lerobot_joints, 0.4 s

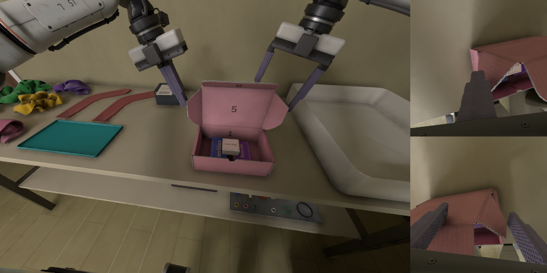R joints 114 22 -95 59 -62 97 -121, 555 -122 188, -1 21 -98, -32 -93 -20, 103. L joints 108 35 -85 77 -65 93 -131, 523 134 175, 1 -34 -94, 4 -94 34, 0. Torso joints 195. Base. Head 9 43. Camera 152 13 389, 72 11 -68, 15 -99 0
{"right_j1.pos": 114.2, "right_j2.pos": 22.4, "right_j3.pos": -95.4, "right_j4.pos": 59.4, "right_j5.pos": -62.4, "right_j6.pos": 97.4, "right_j7.pos": -121.2, "right_grip.pos": 81, "left_j1.pos": 108.0, "left_j2.pos": 35.4, "left_j3.pos": -85.3, "left_j4.pos": 76.8, "left_j5.pos": -64.8, "left_j6.pos": 93.1, "left_j7.pos": -131.5, "left_grip.pos": 0, "t1.pos": 194.8, "forward.pos": 0.0, "left.pos": 0.0, "turn_left.pos": 0.0, "pan.pos": 8.6, "tilt.pos": 43.1}

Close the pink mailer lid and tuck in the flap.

{"right_j1.pos": 114.1, "right_j2.pos": 22.0, "right_j3.pos": -94.7, "right_j4.pos": 66.8, "right_j5.pos": -62.0, "right_j6.pos": 94.2, "right_j7.pos": -114.0, "right_grip.pos": 81, "left_j1.pos": 108.5, "left_j2.pos": 33.5, "left_j3.pos": -86.6, "left_j4.pos": 81.8, "left_j5.pos": -64.3, "left_j6.pos": 89.3, "left_j7.pos": -125.5, "left_grip.pos": 0, "t1.pos": 195.2, "forward.pos": 0.0, "left.pos": 0.0, "turn_left.pos": 0.0, "pan.pos": 8.6, "tilt.pos": 43.1}
